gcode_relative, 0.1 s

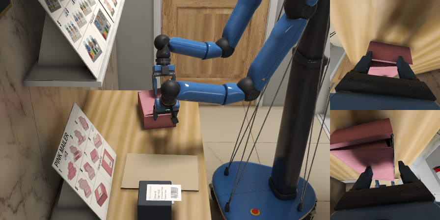R 532 -28 96, 3 50 -86, -100 -2 -4, 73. L 556 129 72, 1 -52 -86, 100 1 1, 70. Base. Camera 795 1629 1061, -13 -83 -53, -99 15 1

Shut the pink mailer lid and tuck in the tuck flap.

T1 G91 G1 X-3.3 Y0.1 Z-2.8 A-0.1 B0.7 C0.1 S79.5
T2 G91 G1 X0.0 Y0.0 Z0.0 A0.0 B0.0 C0.0 S70.1
